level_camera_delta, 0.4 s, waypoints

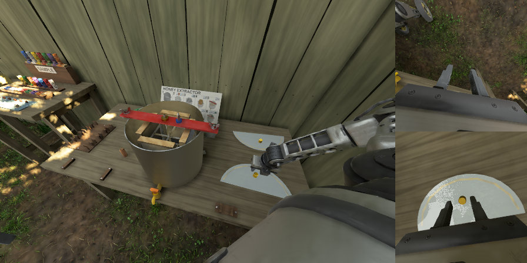R 305 601 342, 7 97 25, 96 0 -27, 42. L -553 471 59, 0 100 0, -99 0 14, 40. Base. Head -28 44. Camera 671, 0 69 72, 100 0 0

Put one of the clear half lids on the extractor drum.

R501540500501501501500 L500500500 B500500500
